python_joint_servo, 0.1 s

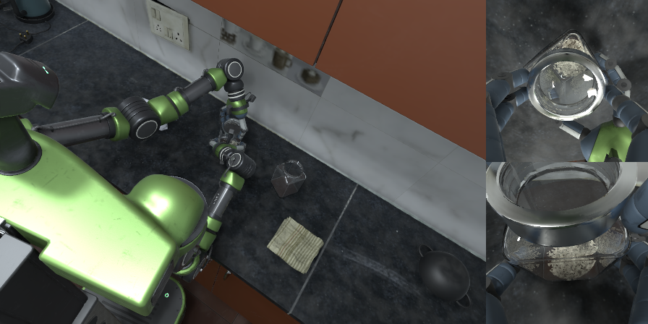R joints 6 5 111 -128 81 -118, 636 -165 919, 78 13 -61, 17 -99 1, 85, tips 0 -51 145, 12 52 147, -12 52 146. L joints -28 64 39 40 -102 95, 662 -163 993, 0 1 -100, -52 -85 -1, 82, tips 0 50 146, 12 -49 147, -12 -49 147. Torso joints 573. Camera -123 -361 1942, 56 9 -82, 37 -92 15
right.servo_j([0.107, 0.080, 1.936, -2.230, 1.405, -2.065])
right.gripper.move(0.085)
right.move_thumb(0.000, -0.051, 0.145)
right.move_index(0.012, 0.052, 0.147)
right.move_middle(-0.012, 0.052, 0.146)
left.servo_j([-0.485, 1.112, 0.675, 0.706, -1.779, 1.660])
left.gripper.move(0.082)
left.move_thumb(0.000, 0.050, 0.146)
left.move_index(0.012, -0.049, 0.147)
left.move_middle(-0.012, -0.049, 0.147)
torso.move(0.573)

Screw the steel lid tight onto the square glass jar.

right.servo_j([0.108, 0.079, 1.937, -2.227, 1.403, -2.068])
right.gripper.move(0.070)
right.move_thumb(0.000, -0.014, 0.140)
right.move_index(0.012, 0.022, 0.144)
right.move_middle(-0.012, 0.022, 0.143)
left.servo_j([-0.489, 0.992, 0.918, 0.655, -1.649, 2.011])
left.gripper.move(0.092)
left.move_thumb(0.000, 0.054, 0.146)
left.move_index(0.012, -0.053, 0.147)
left.move_middle(-0.012, -0.054, 0.147)
